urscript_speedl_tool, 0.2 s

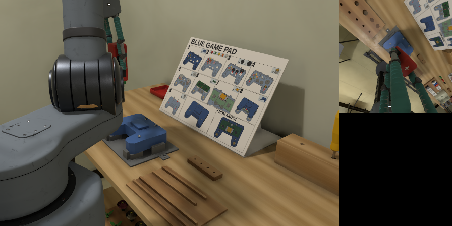R -160 239 878, 11 99 9, 80 -15 58, 49. Base. Camera 486, 0 41 91, 100 0 0

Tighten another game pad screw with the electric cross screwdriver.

speedl(in_tool([0.055, -0.007, 0.050, 0.01, 0.01, 0.03]), a=5)
rq_move(236)
set_base([0.000, 0.000, 0.00])
